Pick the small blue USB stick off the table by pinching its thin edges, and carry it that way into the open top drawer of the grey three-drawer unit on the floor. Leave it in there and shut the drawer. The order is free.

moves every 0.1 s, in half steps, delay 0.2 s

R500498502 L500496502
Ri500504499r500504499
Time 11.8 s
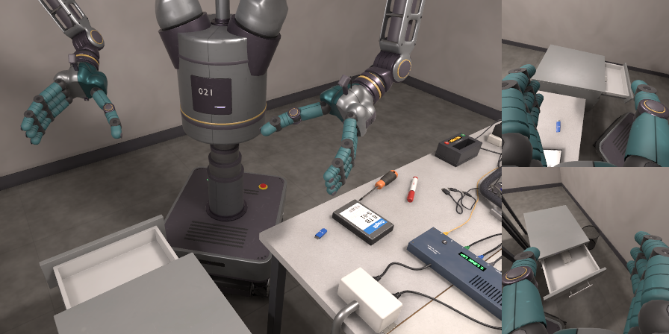C536 R373645498508546412401493487202t500381732i537616735m500616735r463616735e319505587 L532636457428548450437484576202t500620732i537383734m500383734r463383734e594488530

Ri500517493r500517493
R500496502i500528487r500528487
Ri500537478r500537478
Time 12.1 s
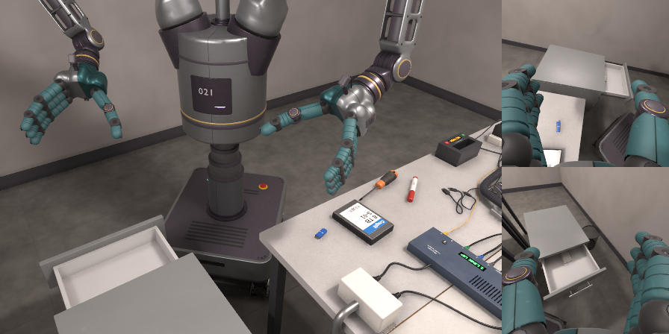C536 R373645498508546412401493487202t500381732i537619734m500616735r463619734e319505587 L532636457428548450437484576202t500620732i537383734m500383734r463383734e594488530

Ri500527482r500527482
Ri500519485r500519485
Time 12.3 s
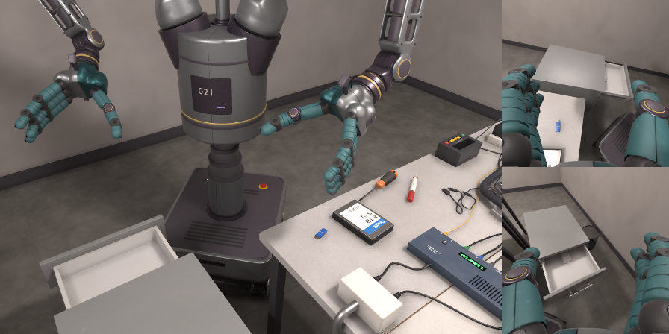C536 R373645498508546412401493487202t500381732i537638726m500616735r463638726e319505587 L532636457428548450437484576202t500620732i537383734m500383734r463383734e594488530

Ri500510492r500510492
Ri500506495r500506495
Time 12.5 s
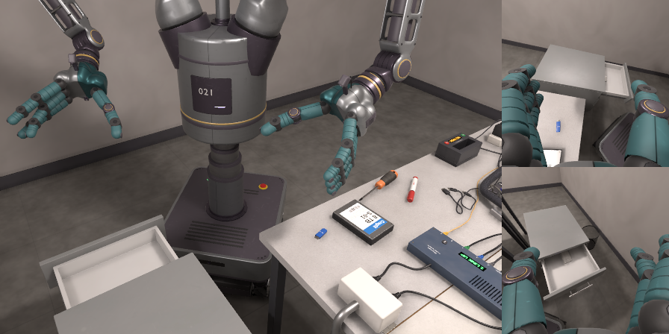C536 R373645498508547412401493487202t500381732i537656713m500616735r463656713e319505587 L532636457428548450437484576202t500620732i537383734m500383734r463383734e594488530

Rt500501500
R509502497t500506500m500494500 L507496509500498500500
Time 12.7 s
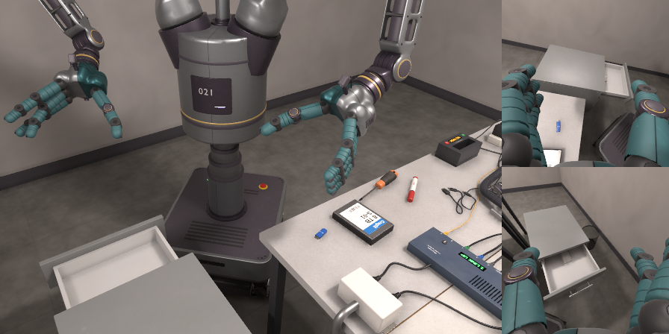C536 R373645498508546412401493487202t500380732i537664707m500616735r463664707e319505587 L532636457428548450437484576202t500620732i537383734m500383734r463383734e594488530

R522506490502496498500t500512500m500489500 L517496519500494500500
R542512479507494497500t500511500m500489500 L533494534500490500500
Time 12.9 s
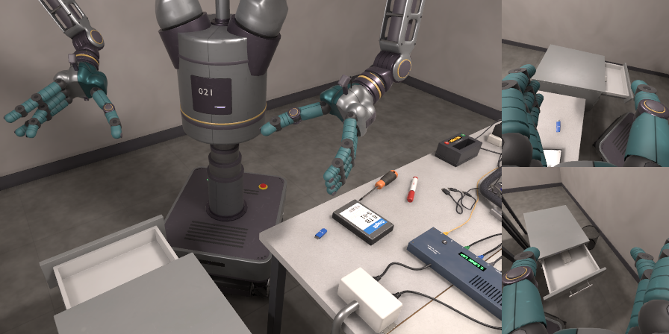C536 R374645498508547412401493487202t500382732i537662709m500615735r463662709e319505587 L532636457428548450436484575202t500620732i537383734m500383734r463383734e594488531

R562516470511492496500t500510499m500489499 L545492546500486500500
R581518465515490494500t500507499m500489499 L559492559500482500500
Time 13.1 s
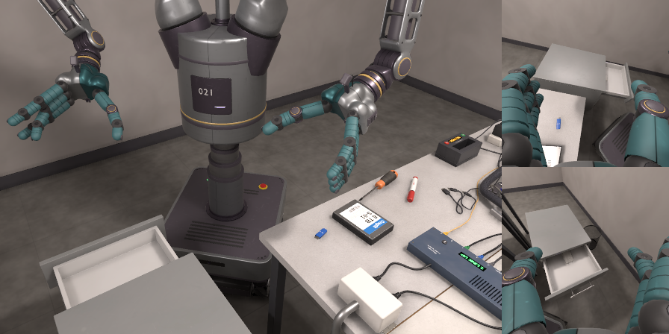C536 R376646496510547412401494485190t500389732i537661710m500608735r463661710e319506586 L535636459430548448435484574202t500620732i537383734m500383734r463383734e594487532

R593516463517490495500t500506500m500489500 L566490568500480502500
R597512464517490495500t500506500m500488500 L573490573500478502500
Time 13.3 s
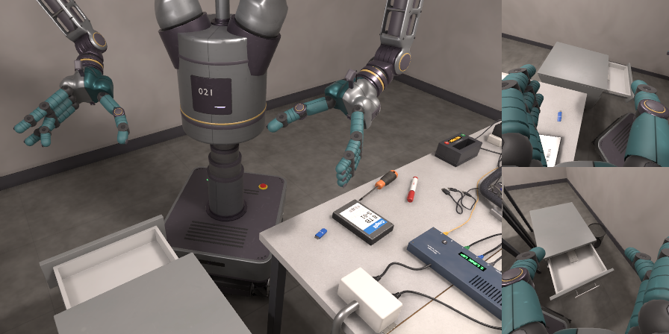C536 R383649493514550415402496482178t500395732i537661710m500601735r463661710e320507581 L540636464433549444430484570202t500620732i537383734m500383734r463383734e596485535

R601508464519490495500t500507500m500487500 L576490576500476502500
R601504466519492497500t500508500m500488500 L576490576500476502500
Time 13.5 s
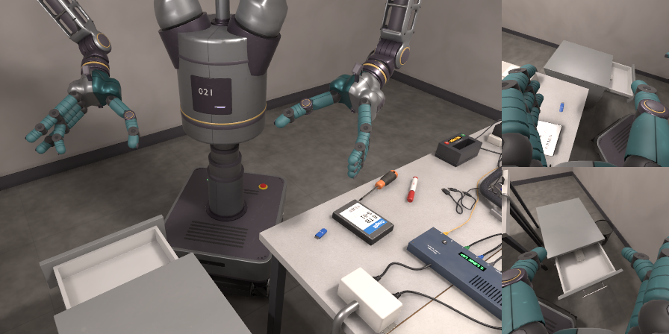C536 R396651488518556419402500478165t500399732i537661710m500592735r463661710e325507569 L549635473439548437423485562202t500620732i537383734m500383734r463383734e599483543

R603502467518494499500t500508500m500488500 L576490576500478502500
R603502469516496499500t500508499m500487500e581474406 L576492576500478502500
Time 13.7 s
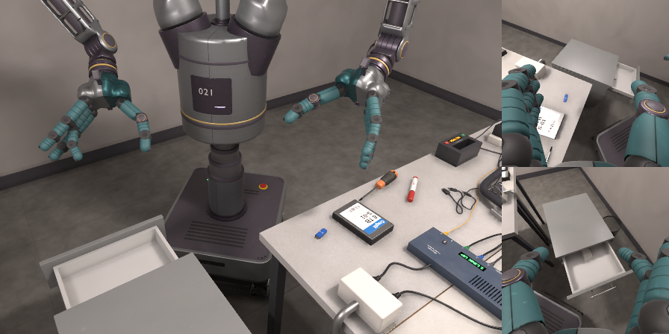C536 R404652485521560422403503476155t500402732i537661710m500585734r463661710e328506565 L555634479444548433419485557202t500620732i537383734m500383734r463383734e600482546

R603500469516500499500t500509499m500488500e591474406 L574492577500478502500
R602496471516506501500t500509500m500488500 L574490577500476502500
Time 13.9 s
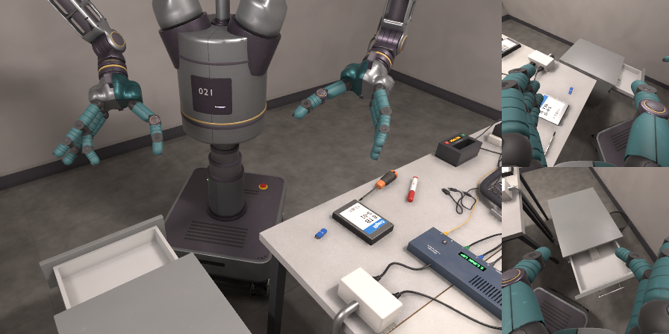C536 R414653482523564427403505475143t500407732i537661710m500579734r463661710e334504556 L564633486450548428415485550202t500620732i537383734m500383734r463383734e602481551

R604494471513510504500t500510500m500488500 L574488576500478500500
R604496473513514506500t500510500m500488500e615492410 L575490574500478500500
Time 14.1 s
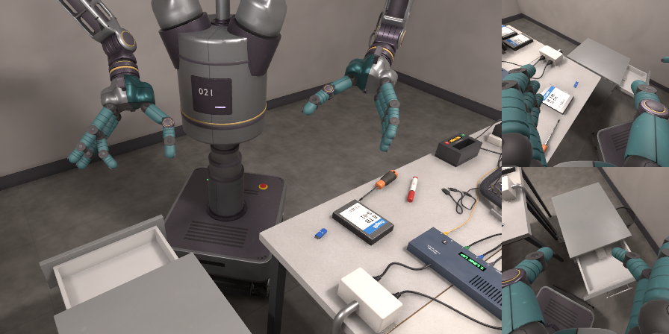C536 R425654478523568430403507476130t500412732i537661710m500571734r463661710e343502546 L572633494456548424410485542202t500620732i537383734m500383734r463383734e605481556

R602496473511518506500t500511500m500488500 L573492573500478502500
R600496474509522506500t500511500m500488500 L571490573500478502500
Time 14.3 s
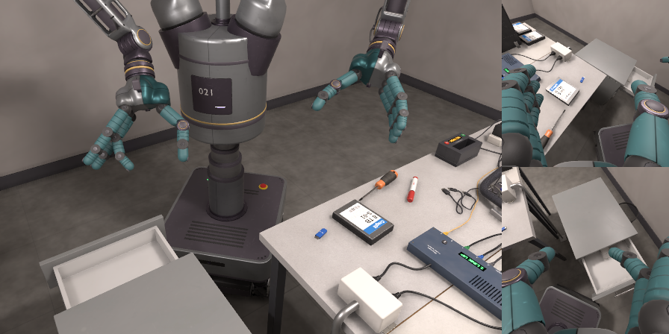C536 R439654474517572433402506482115t500419732i537661710m500562734r463661710e360500531 L582632503465548420406485532202t500620732i537383734m500383734r463383734e607480563

R601496477509524508500t500510500m500488495 L571490573500478502500
R601496477509528508500t500510500m500488488 L569490573500478500500
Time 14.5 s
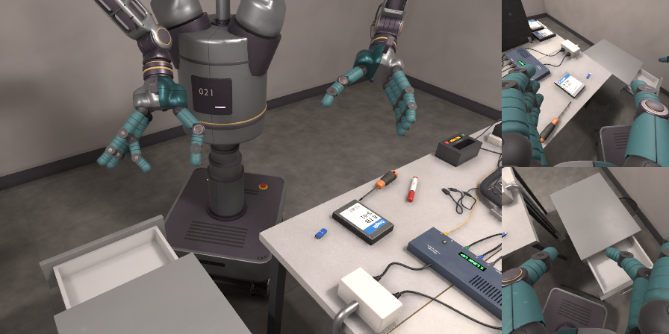C536 R447654472512574434401506488105t500423732i537661710m500556734r463661710e366500527 L588631509470548417405485526202t500620732i537383734m500383734r463383734e608480565

R603496477507532507500t500512500m500489482 L569492571500478500500
R605498477505536509500t500512500m500489482e655526447 L564492566500480500500
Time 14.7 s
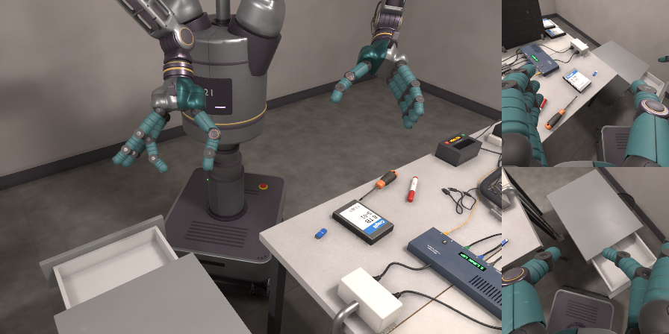C536 R457654470504577436400504497090t500429732i537661710m500548731r463661710e381499519 L596630516477548415403484518202t500620732i537383734m500383734r463383734e609480569

R605500477505536509500t500512500m500489488 L553492556500482502500
R605502477503534509500t500512498m500490494 L541494544500486502500
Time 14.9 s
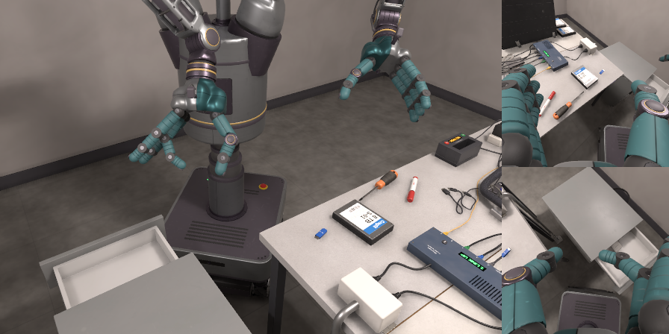C536 R468654467495578438401501510076t500436732i537661710m500540719r463661710e397500514 L603630523484548414402485510202t500620732i537383734m500383734r463383734e610480572

R603502479501532506500t500512491m500492498 L529494531500490500500
R602506483499530506500t500512486e625556481 L519496521500494500500
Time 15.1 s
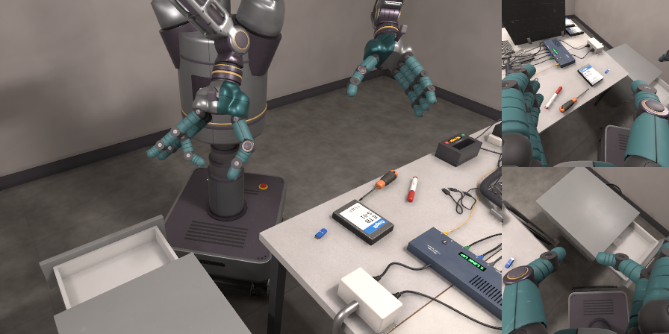C536 R479654465484579441403497524062t500443732i537661710m500533711r463661710e413503509 L609629528489548413401484504202t500620732i537383734m500383734r463383734e612480575

R600508483497526504500t500511481 L506494511
R598514482497522504500t500511483
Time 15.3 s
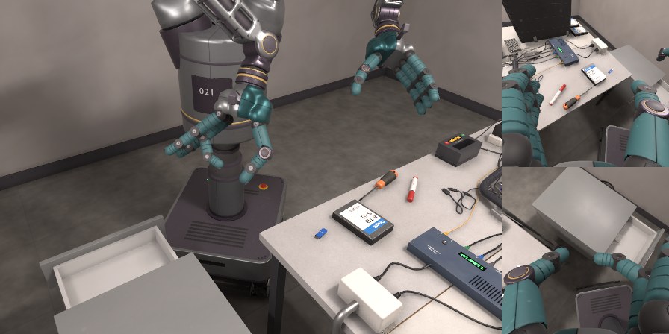C536 R489655463474579445407494535049t500451727i537661710m500528710r463661710e428507507 L612629531491548413401484501202t500620732i537383734m500383734r463383734e612481577

R599516480496518501500t500509489 L498496502
R599520480494516501500t500507496
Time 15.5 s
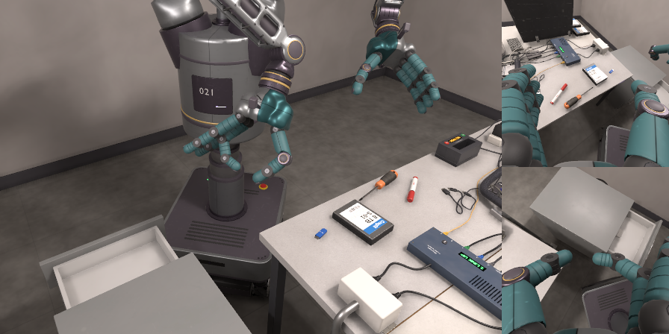C536 R500656461467579448411492545040t500459715i537661710m500527710r463661710e441514505 L613629532492548413401484500202t500620732i537383734m500383734r463383734e612481577

R597526480490512498500t500505500
R596534482488508498500t500505501e596572518
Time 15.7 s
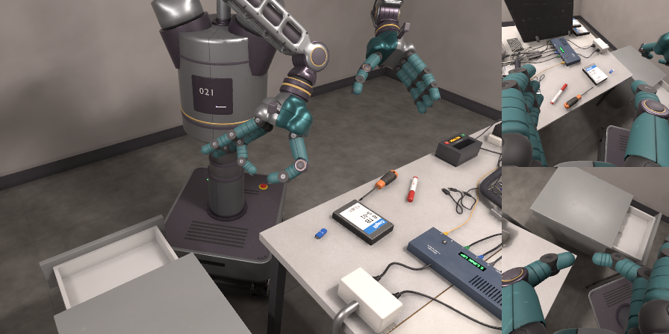C536 R510658459462578451415491552034t500465707i537661710m500527710r463661710e453520506 L613629532492548413401484500202t500620732i537383734m500383734r463383734e612481577

R592542481488504498500t500494503i500503497m500497499r500503497e594582522
R588550483488502498500t500502498i500499501m500490496r500499501
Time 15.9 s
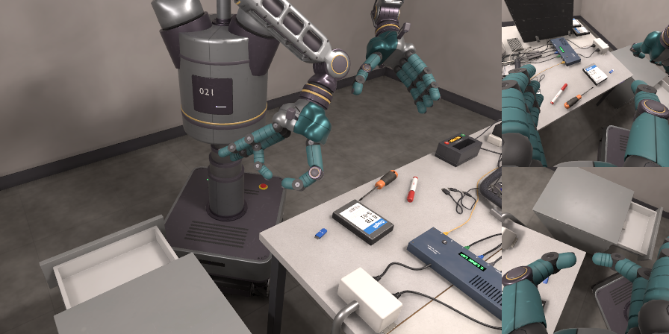C536 R521662457458577452418491557031t500468707i537661710m500527710r463661710e464527507 L613629532492548413401484500202t500620732i537383734m500383734r463383734e612481577

R584558482487500496500t500502500i500503497m500499500r500503497
R578566483485498495500t500508497i500501499m500495498r500501499
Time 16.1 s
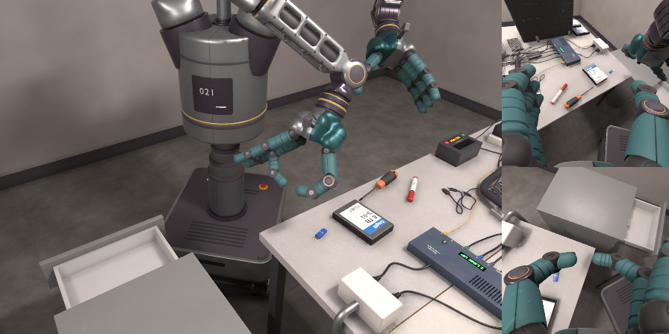C536 R530667455456575452420491560031t500467708i537660710m500525710r463661710e474536509 L613629532492548413401484500202t500620732i537383734m500383734r463383734e612481577

R569574485485496495500t500503501i500505495m500506503r500505495
R557578487487496496500i500506495r500506495
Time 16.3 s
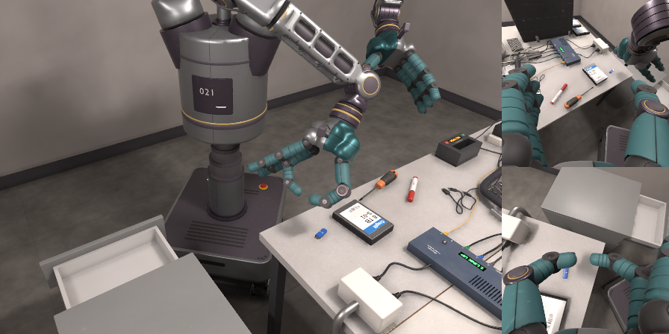C536 R539673453455574450421493561025t500469707i537660711m500522709r463660711e484545513 L613629532492548413401484500202t500620732i537383734m500383734r463383734e612480577

R543574487489494494500m500505502
R530562489491494494500
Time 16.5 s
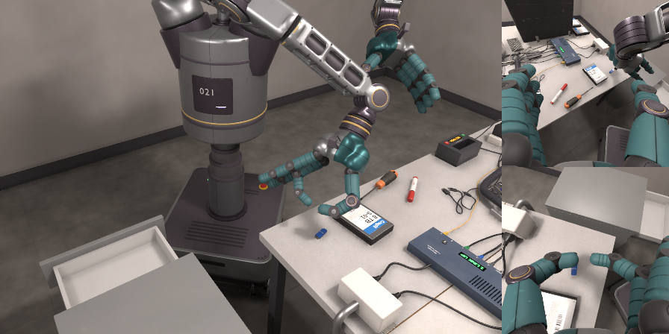C536 R547684452454572448422496563025t500471708i537660710m500525710r463660710e496560521 L613629532492548413401484500202t500620732i537383734m500383734r463383734e612480577

R518542491i500501499r500501499
R511524496
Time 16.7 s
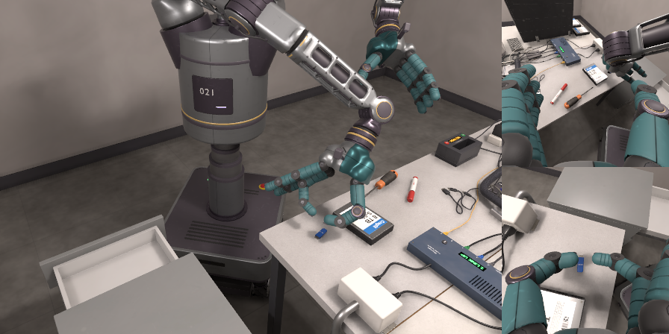C536 R551691451454571446422497563027t500471708i537665706m500526711r463665706e501568525 L613629532492548413401484500202t500620732i537383734m500383734r463383734e612480577

hold
hold
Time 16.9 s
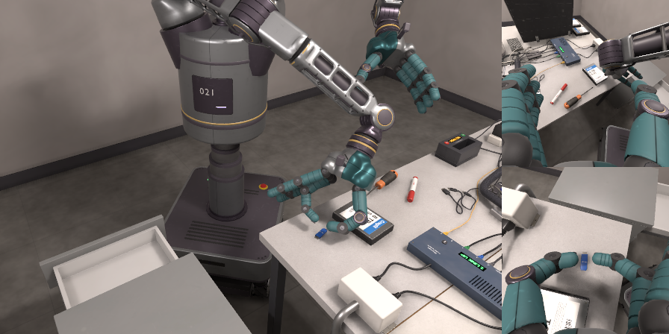C536 R552694450455570445422498562027t500471708i537665706m500526711r463665706e502571526 L613629532492548413401484500202t500620732i537383734m500383734r463383734e612480577

hold
R496496499
